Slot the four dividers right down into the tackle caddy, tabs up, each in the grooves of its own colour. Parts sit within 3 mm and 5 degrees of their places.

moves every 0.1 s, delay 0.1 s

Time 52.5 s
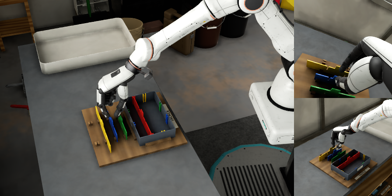C542 R465767524495597477401491485003t521549676i522585678m509562606r486556593l470555584e586651544

R499513500
R499515500
R500514500t500501500i500497500
R501509500t500504500i501495500
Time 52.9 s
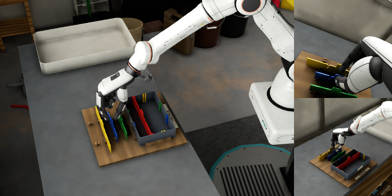C542 R464771523495597477401491485003t521549676i522585678m509562606r486557593l470555584e583653544

R501504500i501495500
R501502501i501495500
Rt500503500i500495500
Rt500503500i500495500
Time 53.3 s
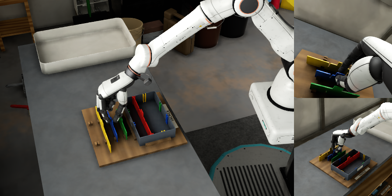C542 R464774523495597477401491485000t521552676i523579678m509562606r486557593l470555584e582654544

Rt500503501i500496500
R501499500t500499500i500498499
R501490500t501510496i502488495m500500498r500501498l500500499
R502479500t502522491i504477490m500499495r500500496l500500496
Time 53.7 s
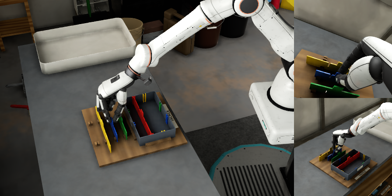C542 R464774524495597477401491485000t521554677i523576679m509562606r486556593l470555584e582654544

R502463501t504532487i506470486r500500496l501501496
R504453501500498500500m500500495r500500496l501501496
R512460502501487500500m500500495r500500496l501501496
R522476503502475500500r500500496
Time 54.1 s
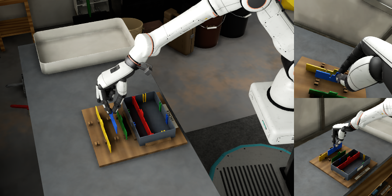C542 R465756523494597477402490482000t521556676i524573678m509562600r486557588l470556580e590647544

R528489504502467500500t504529487m500500496r500501496l500501497
R531497504501464500500m500500496r499501496l500501497
R532501504500463500500
R531501504500463500500t504529488m500500496r499501497l500501497
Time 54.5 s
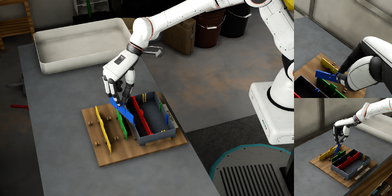C542 R476752524502598480419490443000t521556676i524573678m509562595r486557584l470558576e590648548

R532501504500463500500
R532502504500463500500m500501497r500502498l500501498
R532502503500463500500
R531501502500464500500m500502498r500502499
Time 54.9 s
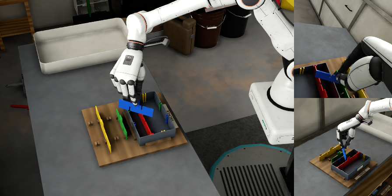C542 R489752525509599485461490408000t521556676i524573678m509562591r486558581l469559573e585652551

R527502502499468499500
R523506502499473499500r499502499
R515514501500483498500
R507519500500492498500
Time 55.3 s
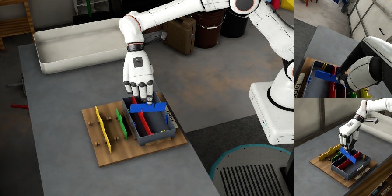C542 R501752526512599491509490401000t521556676i524573678m509564589r486560580l469559573e581656550

R503514500
hold
R501500500
R501501500
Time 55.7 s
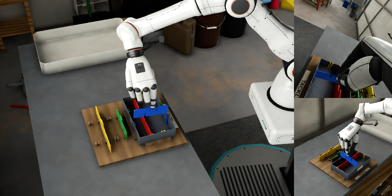C542 R503757526514599492515489402000t521556676i524573678m509564589r485561580l469559573e578658550

hold
hold
R501502497501499498500
R500503494
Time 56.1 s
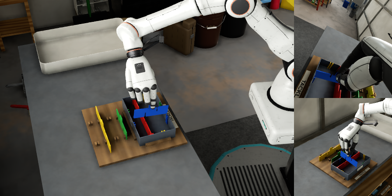C542 R503758526514599492515489402000t521556676i524573678m509564589r485561580l469559573e578659550

R500504495501500498500
R501503499500500499500
hold
hold
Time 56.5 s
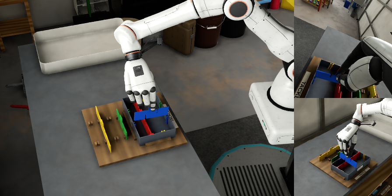C542 R503759524517598493516490402000t521556676i524573678m509564589r485561580l469559573e576660549

hold
R500505500500500501500
R500509500
R502509501
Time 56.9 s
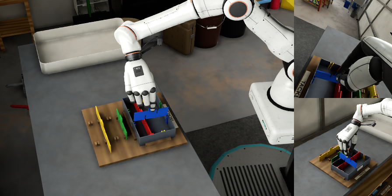C542 R503761525517598493516490402000t521556676i524573678m509564589r485561580l469559573e576661549

R503507501500500500500
R500507500502500496500
R496508499503500493500
R497507499502500495500
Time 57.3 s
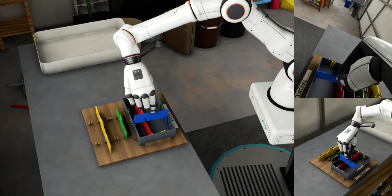C542 R502764525522597495516491402000t521556676i524573678m509564589r485561580l469559573e572665549

hold
hold
hold
hold
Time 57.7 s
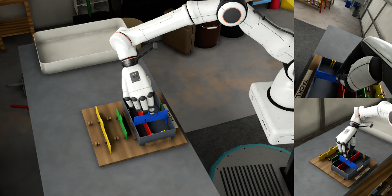C542 R502764525524597495516491402000t521556676i524573678m509564589r485561580l469559573e572666549

R500507499501500499500
R499513499502500498500
R499516499501500498500
R500514500
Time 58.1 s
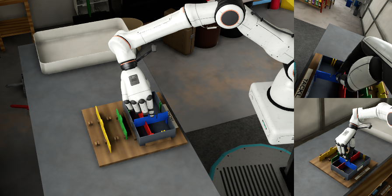C542 R502768524526597497515493401000t521556676i524573678m509564589r485561580l469559573e570668548

R501513501
R501511500
R501507500
hold
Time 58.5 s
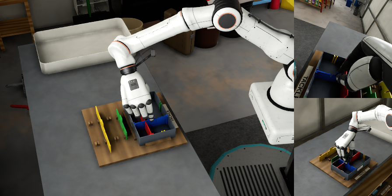C542 R502773524526596496515492401000t522556676i524573678m509564589r485561580l469559573e568671548

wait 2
Rt503515495i503485495
Rt499500500i500499500
Rt500499500i500501500
Rt500499500i499502500
Rt500499499i500502499
